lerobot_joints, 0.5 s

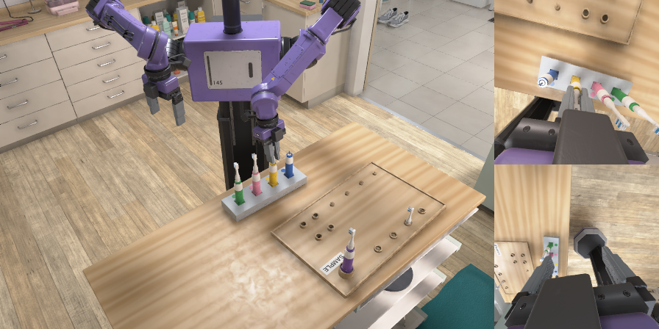R joints 152 29 46 94 108 104 -137, 475 -159 366, 0 0 -100, -57 -82 0, 94. L joints 146 21 36 125 -46 -60 130, 414 140 154, 13 12 -98, 70 -72 0, 14. Torso joints 787. Base. Camera 1432 151 1004, -75 -7 -65, -5 100 -5
{"right_j1.pos": 152.3, "right_j2.pos": 28.6, "right_j3.pos": 45.6, "right_j4.pos": 93.9, "right_j5.pos": 108.4, "right_j6.pos": 103.9, "right_j7.pos": -136.7, "right_grip.pos": 100, "left_j1.pos": 146.1, "left_j2.pos": 21.4, "left_j3.pos": 36.1, "left_j4.pos": 124.9, "left_j5.pos": -46.3, "left_j6.pos": -60.5, "left_j7.pos": 130.3, "left_grip.pos": 15, "t1.pos": 786.6, "forward.pos": 0.0, "left.pos": 0.0, "turn_left.pos": 0.0}

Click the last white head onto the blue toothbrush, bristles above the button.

{"right_j1.pos": 152.4, "right_j2.pos": 28.6, "right_j3.pos": 45.6, "right_j4.pos": 94.0, "right_j5.pos": 108.4, "right_j6.pos": 103.8, "right_j7.pos": -136.6, "right_grip.pos": 100, "left_j1.pos": 146.3, "left_j2.pos": 21.4, "left_j3.pos": 36.3, "left_j4.pos": 124.8, "left_j5.pos": -45.8, "left_j6.pos": -60.8, "left_j7.pos": 130.2, "left_grip.pos": 32, "t1.pos": 786.7, "forward.pos": 0.0, "left.pos": 0.0, "turn_left.pos": 0.0}
